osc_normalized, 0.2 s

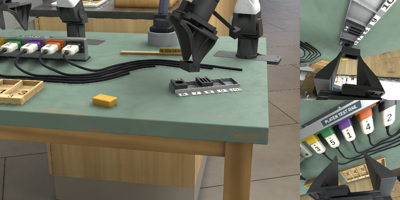R 397 -293 121, 3 4 -100, 0 100 4, 75. L 416 241 79, 42 -35 -84, 68 73 3, 49. Camera 1535 608 413, -86 -37 -35, -39 92 -2

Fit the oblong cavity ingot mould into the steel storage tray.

[0.000, 0.000, 0.000, 0.000, 0.000, 0.000, -1.00, -0.085, 0.036, -0.028, 0.006, -0.020, -0.193, -0.03]
